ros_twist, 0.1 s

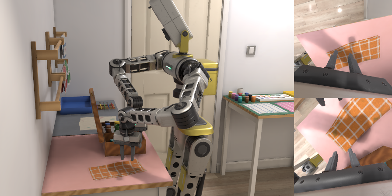R 294 94 94, 2 17 -99, 91 -41 -5, 33. L 355 226 94, -4 -11 -99, 91 -41 1, 33. Base. Camera 572 1535 716, -22 -94 -25, -98 22 2

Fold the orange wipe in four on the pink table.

right_twist: {linear: {x: -0.004, y: -0.008, z: -0.043}, angular: {x: 0.11, y: -0.07, z: 0.62}}
right_gripper: {position: 0.033}
left_twist: {linear: {x: -0.102, y: -0.040, z: -0.036}, angular: {x: 0.03, y: -0.03, z: 0.61}}
left_gripper: {position: 0.033}
cmd_vel: {linear: {x: 0.000, y: 0.000}, angular: {z: 0.00}}
